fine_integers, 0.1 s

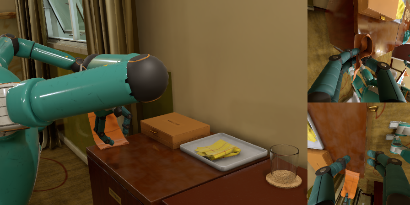R 368 -123 154, 25 17 -95, -97 -1 -26, 40, tips 0 -29 146, 12 28 147, -12 28 147. L 492 310 115, 13 -61 -78, -6 -79 61, 0, tips 0 7 146, 12 -6 148, -12 -5 147. Base. Camera -34 -1065 520, 48 84 -26, 86 -51 -7
36815,-12282,15399,-20412,19699,-921,3977,0,-2890,14563,1152,2801,14673,-1151,2794,14688,49167,31025,11504,24805,-241,1851,0,0,699,14585,1151,-583,14753,-1151,-549,14687,0,0,0

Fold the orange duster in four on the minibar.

36837,-12310,15375,-20411,19699,-918,3991,0,-2900,14560,1151,2811,14667,-1152,2804,14683,49085,30082,11589,25770,-376,2003,13,0,-2441,12472,1152,2115,13199,-1152,1968,13237,8,-21,0
